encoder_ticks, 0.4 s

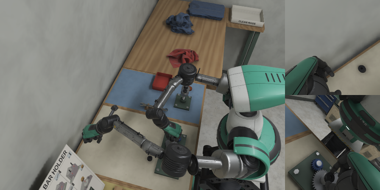R joints 103 8 -94 86 129 -104 -113, 348 39 75, -1 0 -100, -97 -23 1, 9, tips 15 31 124, 15 66 125, 7 44 71, -10 40 63, -21 39 57. L joints 118 27 -120 63 92 -49 39, 717 186 103, 1 0 -100, -100 -1 -1, 22, tips 15 -21 124, 15 -73 125, 6 -43 74, -10 -41 65, -21 -39 59. Torso joints 224. Base. Camera 330 856 1142, 16 -70 -70, -96 -26 4
3219,2144,984,3023,3512,870,765,9,15,31,124,15,66,125,7,44,71,-10,40,63,-21,39,57,3395,2360,680,2764,3099,1490,2495,22,15,-21,124,15,-73,125,6,-43,74,-10,-41,65,-21,-39,59,224,0,0,2048

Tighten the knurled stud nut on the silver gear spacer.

3227,2326,976,3181,3529,1173,1181,0,16,45,119,18,47,120,7,44,66,-10,40,59,-21,39,54,3392,2359,680,2761,3099,1491,2494,22,15,-21,124,15,-72,125,6,-44,74,-10,-41,65,-22,-40,59,225,0,0,2048
